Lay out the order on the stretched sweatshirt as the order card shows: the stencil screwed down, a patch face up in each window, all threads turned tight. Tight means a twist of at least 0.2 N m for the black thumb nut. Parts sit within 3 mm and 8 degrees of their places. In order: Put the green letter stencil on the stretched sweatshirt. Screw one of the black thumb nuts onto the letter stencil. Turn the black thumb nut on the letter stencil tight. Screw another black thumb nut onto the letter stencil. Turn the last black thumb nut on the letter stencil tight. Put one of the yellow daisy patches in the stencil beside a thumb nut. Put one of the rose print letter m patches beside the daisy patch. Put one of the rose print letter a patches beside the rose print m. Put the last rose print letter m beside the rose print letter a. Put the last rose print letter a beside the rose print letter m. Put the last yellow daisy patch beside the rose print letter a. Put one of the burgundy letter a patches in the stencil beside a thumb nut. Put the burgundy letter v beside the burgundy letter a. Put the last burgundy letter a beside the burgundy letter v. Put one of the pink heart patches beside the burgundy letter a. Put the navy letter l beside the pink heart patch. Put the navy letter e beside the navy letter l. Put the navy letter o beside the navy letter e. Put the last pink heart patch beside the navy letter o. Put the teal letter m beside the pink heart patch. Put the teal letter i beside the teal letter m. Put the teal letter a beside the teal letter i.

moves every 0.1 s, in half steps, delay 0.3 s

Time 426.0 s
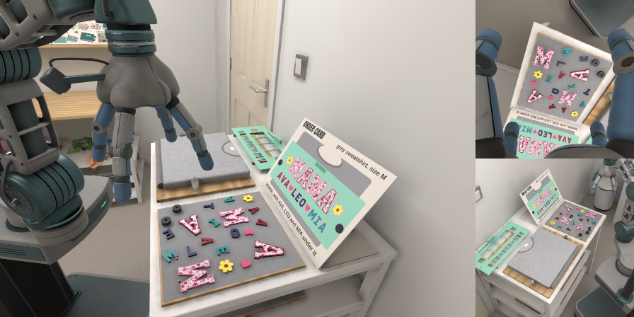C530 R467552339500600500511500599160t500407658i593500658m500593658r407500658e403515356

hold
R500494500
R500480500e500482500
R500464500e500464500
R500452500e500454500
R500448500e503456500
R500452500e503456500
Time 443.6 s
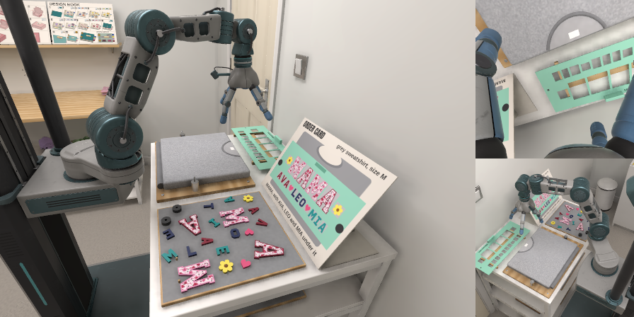C530 R508574463505600501576495565160t500407658i624500638m500593658r376500638e448509418

R472540541504528499500e493512517
R479528530504520499500e495514510
R486516518501512499500
R491506505
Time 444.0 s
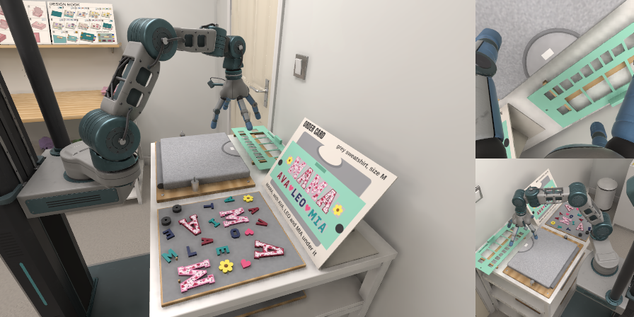C530 R501587478508600502593492536160t500407658i624500638m500593658r376500638e447513423

hold
hold
R501498499
hold
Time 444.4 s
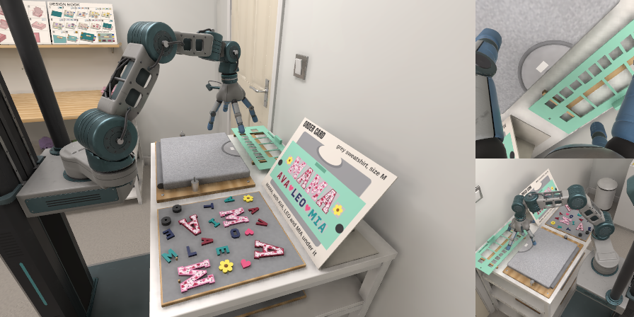C530 R498590481508600502595491529160t500407658i624500638m500593658r376500638e446515426

hold
R507502505t500502500m500498500
R517506509t500512500m500488500
R532510520
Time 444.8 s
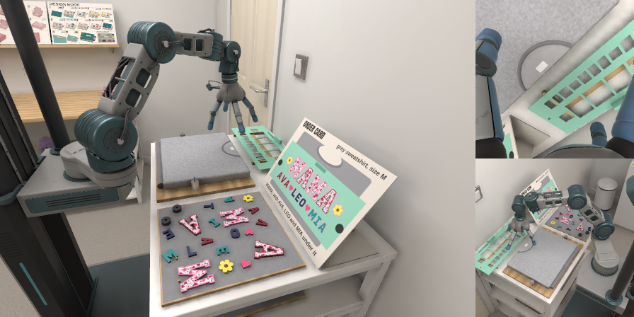C530 R498590481508600502595491529160t500407658i624500638m500593658r376500638e446515425

R545514529501500499500t500511499m500489499
R556518535t500511499m500490499
R563520540502500496500t500512500m500489500
R564522542t500513500m500488500
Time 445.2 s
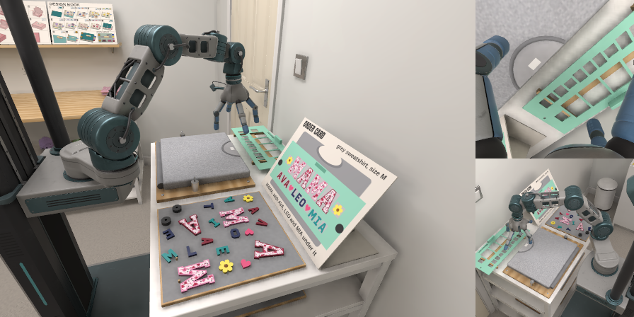C530 R502591483508600502595491529148t500417658i624500638m500584658r376500638e449517428

R564524542502502496500t500513500m500488500
R564526542t500512500m500488500
R564528542t500505500m500489500
R563532540502500496500t500503500m500495500
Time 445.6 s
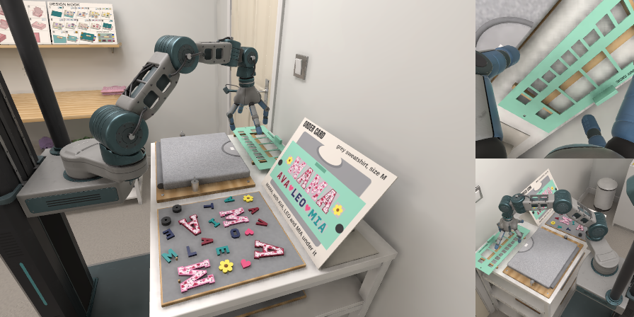C530 R516596492510599503595490529117t500433657i624500638m500570658r376500638e458523438

R559534538m500499500
R551534532t500506500i500500501m500494500r501500501
R543532526t500501500m500499500r500500499e528550540
R532530520t500503500i499500501m500494500r501500500e520540531
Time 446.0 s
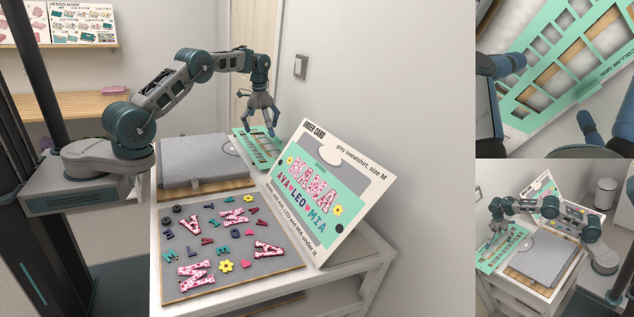C530 R528601500511599503595489528099t500441657i624500638m500559658r376500638e468532449

R523526514t500498500i500500499m500501500r499500499
R515518511i500500499
R508510506i501500499
Ri500500501
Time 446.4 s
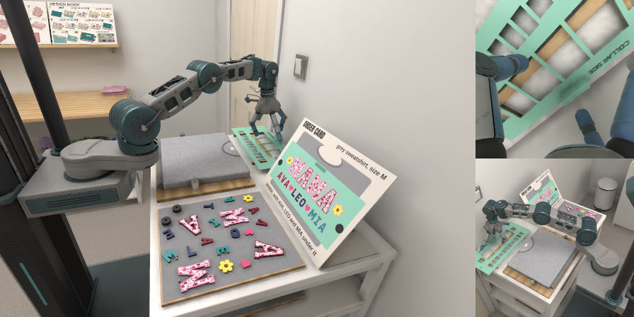C530 R538609506511599503595488528092t500445657i623500639m500555658r377500638e474542458

Ri501500500
R501500499
hold
hold
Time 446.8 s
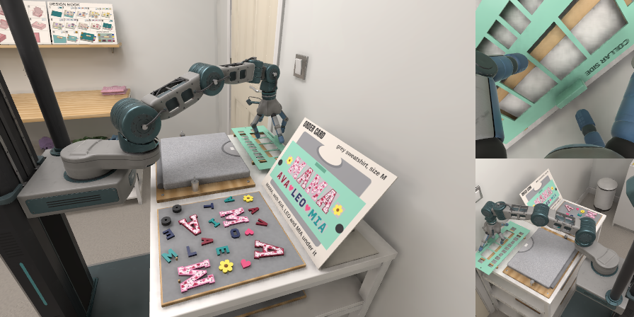C530 R539611507512599504595488528095t500443657i624500638m500557658r376500638e475545460

R504510502
R507520502
R506526503
R501526501
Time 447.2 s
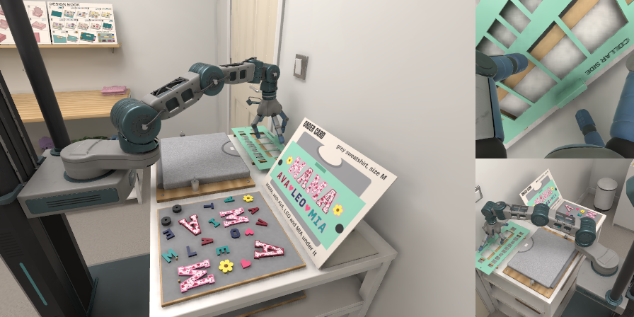C530 R540611507512599504595488528095t500443657i625500638m500557658r376500638e475545460

R500522500
R499516499
R494508497
R488502495
